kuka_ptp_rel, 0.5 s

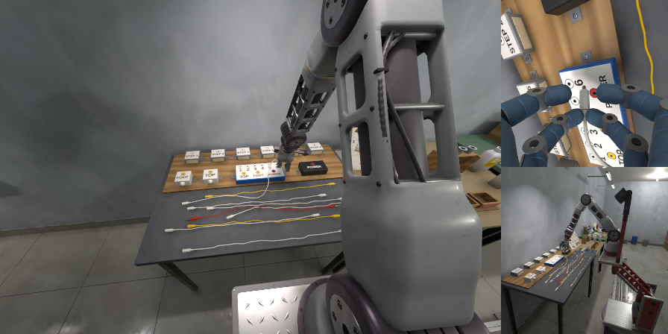R joints 2 40 117 -98 4 -70, 807 -33 139, 40 -7 -91, -88 23 -41, 22, tips 18 -19 131, 18 19 130, -18 8 145, -18 -9 146. Torso joints 517. Base. Head -6 45. Camera 231 182 692, 71 -7 -70, -10 -100 0

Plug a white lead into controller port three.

PTP_REL {A1 0.52, A2 0.30, A3 -1.76, A4 -10.61, A5 -6.08, A6 11.73}
GRIP(22.4)
